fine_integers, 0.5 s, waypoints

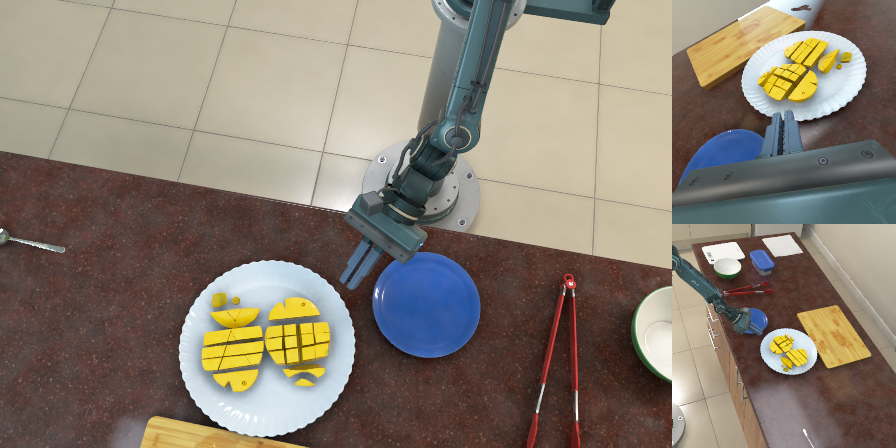R 598 -134 69, 72 -39 -57, -48 -88 0, 4. Camera 865 -102 947, -37 -8 -93, -19 98 0
59750,-13425,6860,25239,-6453,13129,424

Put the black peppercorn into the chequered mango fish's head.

59699,-17283,5956,24953,-6962,12982,553
